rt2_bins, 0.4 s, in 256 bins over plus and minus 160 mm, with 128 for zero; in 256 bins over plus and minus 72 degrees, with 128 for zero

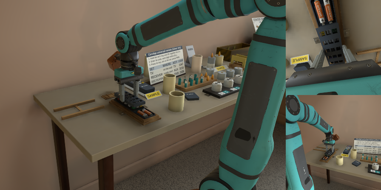R 482 203 52, -1 0 -100, -32 95 0, 56. Camera -440 479 470, 86 -31 -39, -33 -94 3

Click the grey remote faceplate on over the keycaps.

0 128 128 127 128 128 128 149
